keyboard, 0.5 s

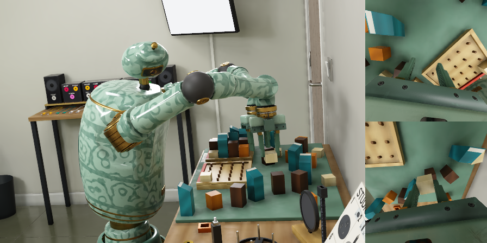R 237 494 1564, 1 99 -12, 100 -1 1, 37. L 231 527 1755, 4 99 -11, -93 0 -38, 54. Base. Camera 638, -2 23 97, 99 10 0

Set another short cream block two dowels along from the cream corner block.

R> a90 f3 w80 e4 x10 L> d103 f4 w49 k3 q15 l2
